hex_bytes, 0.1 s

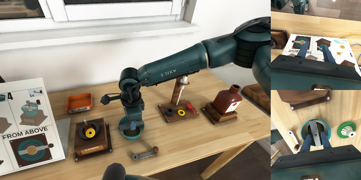R -16 432 298, 0 100 0, -27 0 96, 34. L -417 290 114, 0 100 0, -99 0 -14, 48. Base. Head -8 41. Camera 499, 0 66 76, 100 0 0

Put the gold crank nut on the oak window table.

80A7F87A480379F7488C3800800800800800800905800800800800800
